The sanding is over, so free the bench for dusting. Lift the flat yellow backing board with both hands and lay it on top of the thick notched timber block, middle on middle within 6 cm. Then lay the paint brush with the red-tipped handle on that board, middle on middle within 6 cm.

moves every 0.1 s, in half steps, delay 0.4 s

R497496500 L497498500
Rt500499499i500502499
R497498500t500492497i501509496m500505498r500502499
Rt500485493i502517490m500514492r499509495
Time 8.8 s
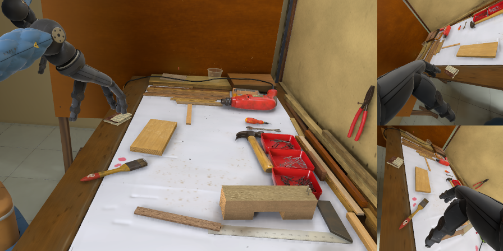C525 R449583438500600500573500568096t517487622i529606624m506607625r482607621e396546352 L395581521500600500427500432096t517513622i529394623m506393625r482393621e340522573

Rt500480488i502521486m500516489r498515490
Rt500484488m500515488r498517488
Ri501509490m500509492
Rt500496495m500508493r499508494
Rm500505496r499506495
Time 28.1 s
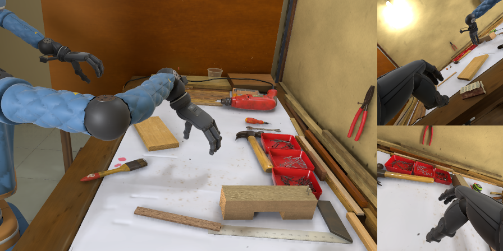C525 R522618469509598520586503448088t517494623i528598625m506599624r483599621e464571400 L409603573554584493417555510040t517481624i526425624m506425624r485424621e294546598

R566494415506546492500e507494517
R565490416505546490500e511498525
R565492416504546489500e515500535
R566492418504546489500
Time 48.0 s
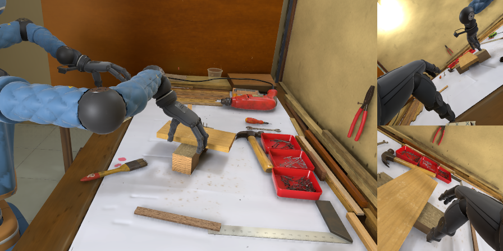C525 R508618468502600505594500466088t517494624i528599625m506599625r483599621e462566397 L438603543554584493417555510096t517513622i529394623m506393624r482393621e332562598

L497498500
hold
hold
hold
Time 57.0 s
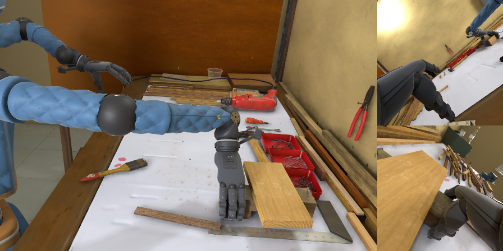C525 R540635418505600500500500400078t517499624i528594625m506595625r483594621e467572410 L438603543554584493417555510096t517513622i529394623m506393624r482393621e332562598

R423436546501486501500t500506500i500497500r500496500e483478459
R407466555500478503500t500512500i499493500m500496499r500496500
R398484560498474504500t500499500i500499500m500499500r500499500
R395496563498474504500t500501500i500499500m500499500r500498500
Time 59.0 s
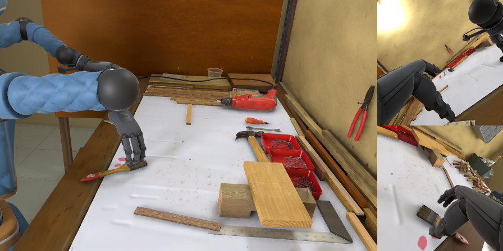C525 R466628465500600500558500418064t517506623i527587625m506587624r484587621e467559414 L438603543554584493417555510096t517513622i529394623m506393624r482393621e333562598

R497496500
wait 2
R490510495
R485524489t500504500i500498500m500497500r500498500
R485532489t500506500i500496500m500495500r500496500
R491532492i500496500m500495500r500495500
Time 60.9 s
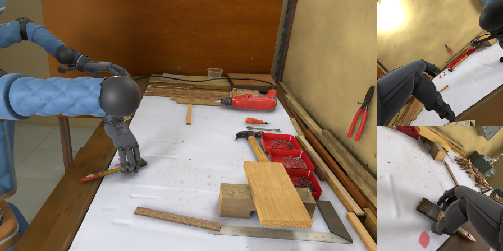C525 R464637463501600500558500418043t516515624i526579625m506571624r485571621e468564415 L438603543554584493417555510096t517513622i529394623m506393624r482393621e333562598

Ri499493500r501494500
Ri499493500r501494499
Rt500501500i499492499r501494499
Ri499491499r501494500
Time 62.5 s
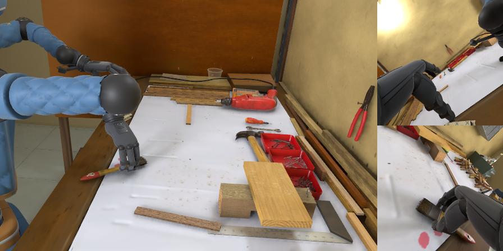C525 R464636463500600500558500418033t516519623i526570625m506569625r486561620e467563415 L438603543554584493417555510096t517513622i529394623m506393624r482393621e333562598

R569432479500482500500e479484449
R589458474500474500500
R598480472499470499500
R602492471499468499500
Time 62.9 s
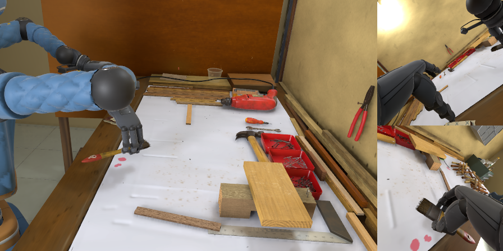C525 R470617461500600501561500420033t516519623i526569625m506568624r486560620e464556406 L438603543554584493417555510096t517513622i529394623m506393624r482393621e333562598

R602496471499468499500
R602498471500468497500
R602498471500468497500
R602498471500468497500e492508488
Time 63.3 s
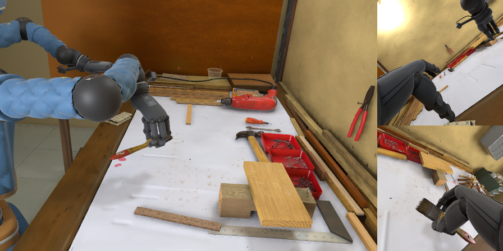C525 R488611456499600500574501433033t516519623i526569625m506568624r486560620e461559397 L438603543554584493417555510096t517513622i529394623m506393624r482393621e332562598

R604498473500468497500t503516497
R604496473500468497500
R602498471501468499500
R602496474501466499500
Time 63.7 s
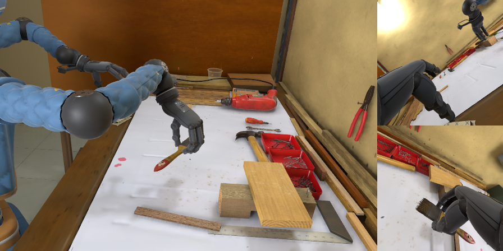C525 R513611449499600500589501455033t516519623i526569625m506568624r486560620e457564388 L438603543554584493417555510096t517513622i529394623m506393624r482393621e332562598

R602498474500468497500
R601498475502468496500
R597500473502470496500
R582504478500478497500
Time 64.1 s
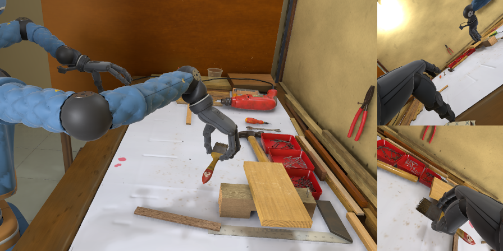C525 R534611443498600500597502475033t517519623i526569625m506568624r486560620e457565389 L438603543554584493417555510096t517513622i529394623m506393624r482393621e332562598

R566510484500486497500
R543514491500492497500
R523518496
R510516499
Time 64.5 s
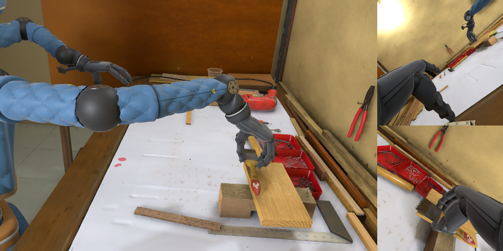C525 R555612436499600500600501497033t517519623i526569625m506568624r486560620e461564396 L438603543554584493417555510096t517513622i529394623m506393624r482393621e332562598

R501510501500500497500t502513498i499491498m500496499
R497504503t501505499i500497499m500498499
Rt500499500i500501500m500501500
Rt500499500i500501500r500502500
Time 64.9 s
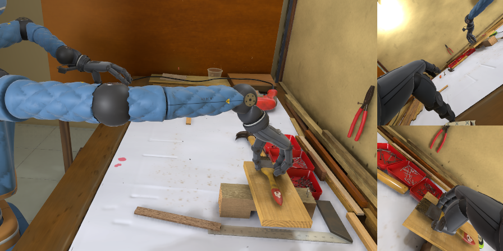C525 R564616434499600500600501503033t517519623i526569625m506568624r486560620e466565407 L438603543554584493417555510096t517513622i529394623m506393624r482393621e332562598

Rt500499500i500502500m500502500r500503500
Rt500498500i500503500m500503500r500503500
Rt500496500i501507500m500506500r499506500
Rt500493500i501512500m500510500r499514501
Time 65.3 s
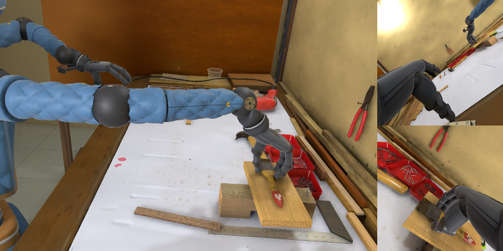C525 R565617434500600500600500503036t517517623i526570625m506569624r486560620e466566407 L438603543554584493417555510096t517513622i529394623m506393624r482393621e332562598

Rt500496500i501512500r499513501
Rt500499500i501509499r499512501
Rm500502500
Rt500501500i500499500
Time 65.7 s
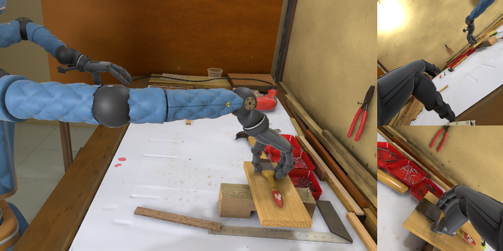C525 R565617434500600500600500503043t517514623i526575625m506574624r486566620e466566407 L438603543554584493417555510096t517513622i529394623m506393624r482393621e332562598

Ri500496500r500502500
Rm500502500
Ri500497500
hold
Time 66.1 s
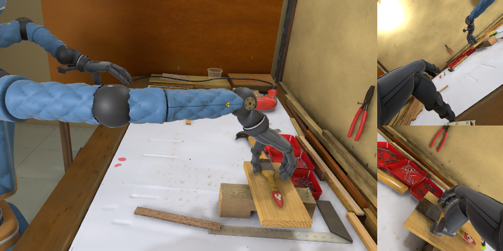C525 R565617434500600500600500503054t517512623i527586624m506580624r484580621e466566407 L438603543554584493417555510096t517513622i529394623m506393624r482393621e332562598

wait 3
Rm500500501
R494496500t500497500i500503500m500503501r500503500
R479484497499500496500t500492500i501509500m500510500r499509500
R462468496501500492500t500487500i501514500m500517500r499513500
R444450494502500487500t500483500i501516500m500517499r499516500
R431442494501500483500t500484499i501515500m500516500r499515500
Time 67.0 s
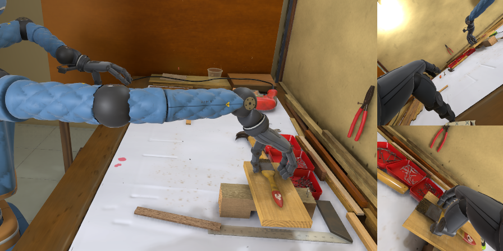C525 R565617434500600500600500503053t517512623i527581624m506582625r484581621e466566407 L438603543554584493417555510096t517513622i529394623m506393624r482393621e332562598

R421436495501500483500t500488498i501510499
R415428495500500482500i501505499r499507499
R421432495501500483500
R437446495501500486500r500502500
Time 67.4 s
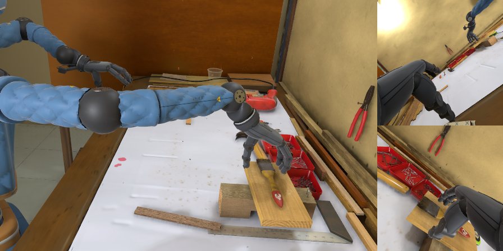C525 R556610434508600500600492503087t517495624i528598625m506600625r483598622e458566390 L438603542554584493417555510096t517513622i529394623m506393624r482393621e332562598

R459466496499500493500
hold
R494494500
R497496500500498500500
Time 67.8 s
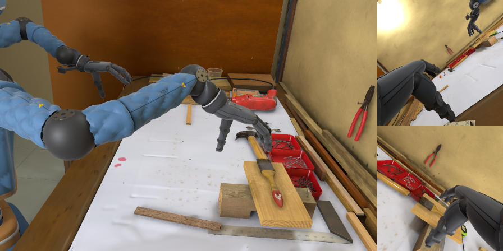C525 R540596433522597501597478502096t516487622i529605624m506607625r482607621e449573377 L438603543554584493417555510096t517513622i529394623m506393624r482393621e332562598

hold
hold
hold
hold
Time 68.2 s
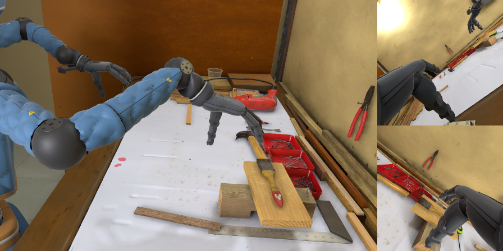C525 R537593432524597500597476502096t516487622i529606623m506607625r482607621e448574376 L438603543554584493417555510096t517513622i529394623m506393624r482393621e332562598

hold
hold
hold
hold
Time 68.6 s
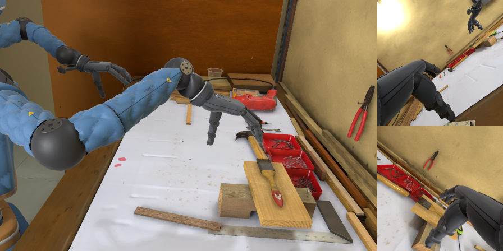C525 R537593432524597501597476503096t516487622i529606623m506607625r482607621e448574376 L438603543554584493417555510096t517513622i529394623m506393624r482393621e332562598

hold
hold
hold
hold
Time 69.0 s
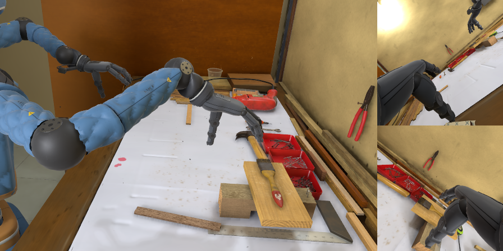C525 R537593432524597500597476503096t516487622i529606623m506607625r482607621e448574376 L438603543554584493417555510096t517513622i529394623m506393624r482393621e332562598

hold
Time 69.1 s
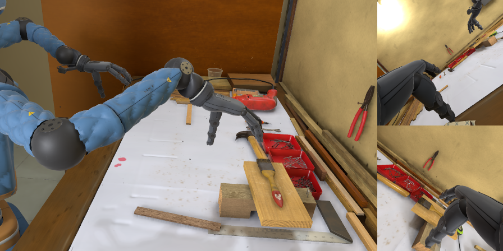C525 R537593432524597500597476503096t516487622i529606623m506607625r482607621e448574376 L438603543554584493417555510096t517513622i529394623m506393624r482393621e332562598

hold
hold
hold
hold
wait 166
done
